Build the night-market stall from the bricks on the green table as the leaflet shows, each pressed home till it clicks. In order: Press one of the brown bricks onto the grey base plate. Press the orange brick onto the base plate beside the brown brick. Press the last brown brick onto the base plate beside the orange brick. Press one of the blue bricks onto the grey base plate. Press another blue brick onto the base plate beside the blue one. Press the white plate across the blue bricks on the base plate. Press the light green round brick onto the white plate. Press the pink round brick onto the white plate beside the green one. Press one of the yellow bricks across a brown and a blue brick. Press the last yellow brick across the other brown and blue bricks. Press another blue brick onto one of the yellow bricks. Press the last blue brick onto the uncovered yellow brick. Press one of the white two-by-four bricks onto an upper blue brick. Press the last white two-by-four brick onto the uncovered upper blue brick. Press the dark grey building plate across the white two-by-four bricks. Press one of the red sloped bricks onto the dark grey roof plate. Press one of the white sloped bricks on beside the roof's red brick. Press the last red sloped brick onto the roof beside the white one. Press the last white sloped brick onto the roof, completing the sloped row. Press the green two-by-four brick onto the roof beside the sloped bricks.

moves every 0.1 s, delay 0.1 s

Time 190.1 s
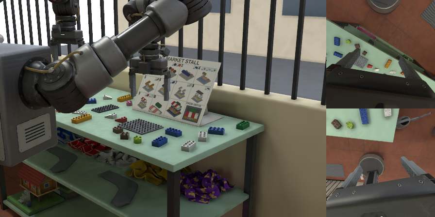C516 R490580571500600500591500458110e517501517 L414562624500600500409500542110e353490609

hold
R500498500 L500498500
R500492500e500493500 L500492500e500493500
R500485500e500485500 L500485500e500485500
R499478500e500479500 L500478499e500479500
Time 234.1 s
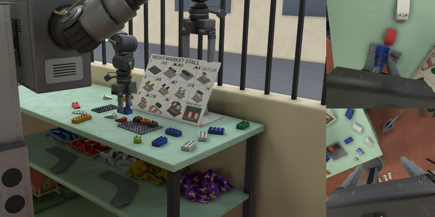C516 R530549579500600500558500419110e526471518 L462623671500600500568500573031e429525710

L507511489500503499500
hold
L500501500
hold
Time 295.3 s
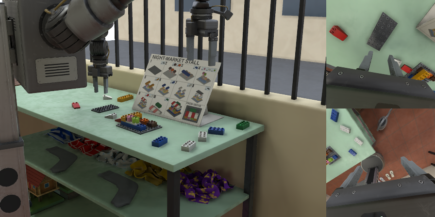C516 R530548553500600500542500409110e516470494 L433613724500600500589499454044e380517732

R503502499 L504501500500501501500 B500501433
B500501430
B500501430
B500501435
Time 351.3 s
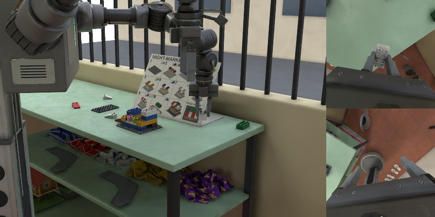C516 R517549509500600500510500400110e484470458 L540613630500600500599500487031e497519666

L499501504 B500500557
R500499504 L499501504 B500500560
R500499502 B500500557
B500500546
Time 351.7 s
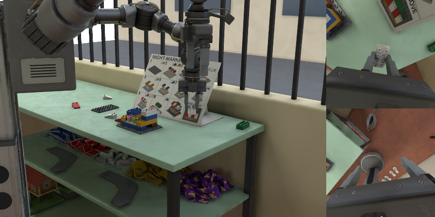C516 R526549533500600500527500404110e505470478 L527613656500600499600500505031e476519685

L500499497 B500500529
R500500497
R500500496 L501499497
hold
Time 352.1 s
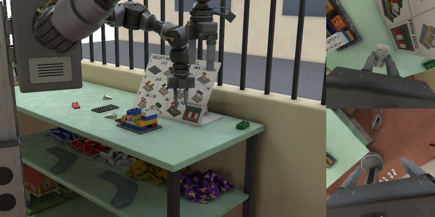C516 R529549543500600500534500406110e510470484 L520613665500600499599500512031e470519689

hold
hold
R499500502
hold
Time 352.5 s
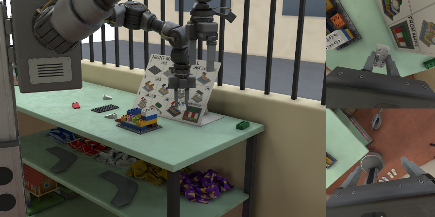C516 R529549541500600500534500406110e509470484 L521613664500600500599500512031e471519688

hold
L497489500500502500500
L491480502500505500500
L477478507500511500500
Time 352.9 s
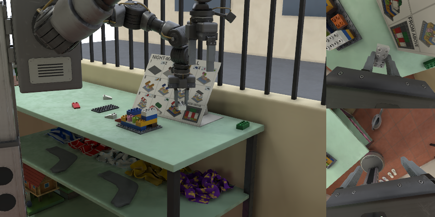C516 R529549541500600500534500406110e509470484 L520610664500600500600500510031e469516690

L464482511500518500500
L455490513500523500500
L452496513500525501500
L452500513500525501500
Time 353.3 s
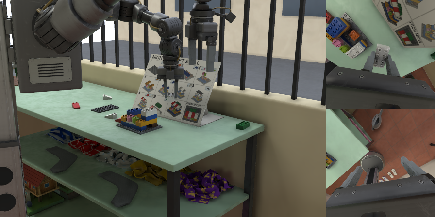C516 R528549541500600500534500406110e509470484 L505604669501600500598499482031e458511704

L452500513500525501500e470493527
L451501513500526501500e468494527
L452502513500525500500e468497524
L456510512500522500500
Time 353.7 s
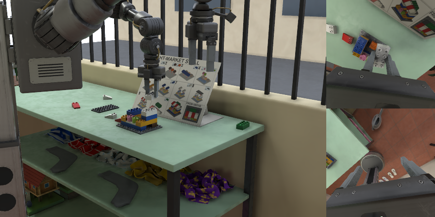C516 R529549541500600500534500406110e509470484 L484604674500600500585500447031e445509715

L464518510500519501500
L477523507500512501500
L490523503500505500500
L498515501
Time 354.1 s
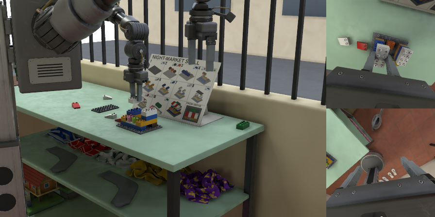C516 R528549541500600500534500406110e509470484 L471612678500600500571500429031e438515720

hold
L500500499500500500500
hold
hold
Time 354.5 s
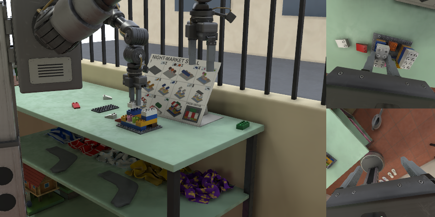C516 R529549541500600500534500406110e509470484 L471614678500600500570500429031e438516720

hold
L501499500
hold
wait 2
L498501502
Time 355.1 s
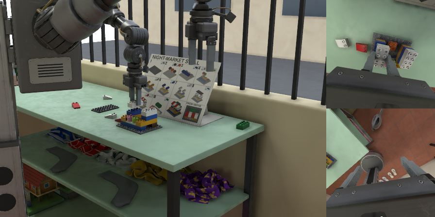C516 R529549541500600500534500406110e509470484 L471614678500600500570500429031e439516720

L495502503
L496505502
L498507501
L500507500
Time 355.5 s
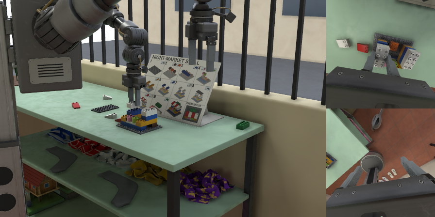C516 R529549541500600500534500406110e509470484 L470615679500600500570500429031e437516720

L500505500
L500503500
L500503500
hold
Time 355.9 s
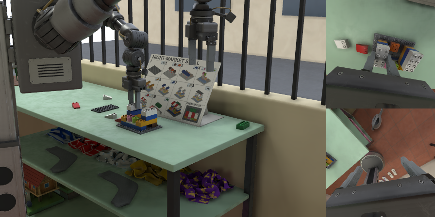C516 R529549541500600500534500406110e509470484 L470618679500600500570500429031e438518720

L500502500
L500502500
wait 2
L500507500
L500513500
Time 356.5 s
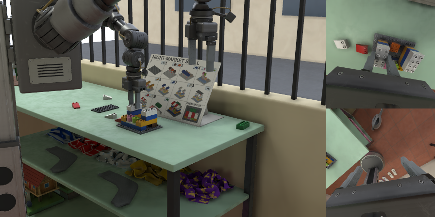C516 R528549541500600500534500406110e509470484 L470618679500600500570500429031e438518720

L500516500
L500518500
L500518500
L499514500
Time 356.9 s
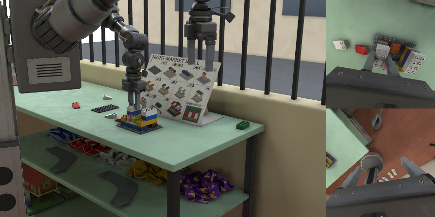C516 R528549541500600500534500406110e509470484 L470621679501600501570500429032e438521720

L499506500
L499500500
L500498500e501495500
L500498500
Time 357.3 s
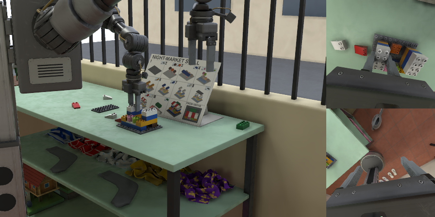C516 R529549541500600500534500406110e509470484 L470621679500600501570500429032e438521720

hold
hold
hold
L500500500500500500539
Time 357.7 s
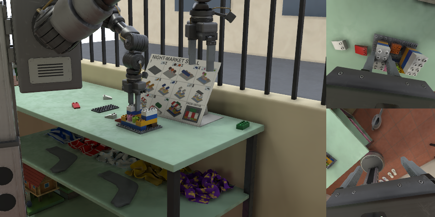C516 R529549541500600500534500406110e509470484 L470621679500600501570500429031e439520720

hold
hold
hold
hold
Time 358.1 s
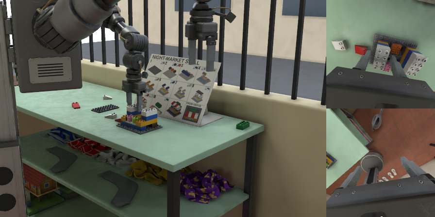C516 R529549541500600500534500406110e509470484 L470621679500600501570501429063e439520719

hold
L499498500
L499488500
L499476501
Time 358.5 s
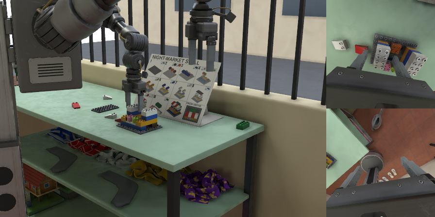C516 R529549541500600500534500406110e509470484 L470620679500600500570501429070e439520720

L497462505
L493456510
L487466517
L481484525
